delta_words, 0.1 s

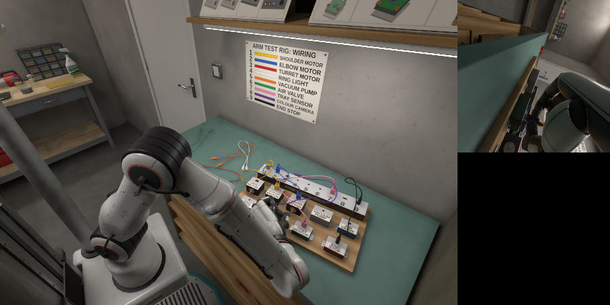R 129 668 536, 54 31 78, -82 -4 58, 1, tips 26 51 155, 25 82 157, 9 64 89, -15 62 79, -32 60 72. Base. Camera 731, -4 60 80, 100 7 0

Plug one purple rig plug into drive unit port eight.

R up 6 tipaway 0 close 1t501519490i505480488m500501499r500500500l501500500 B500500500
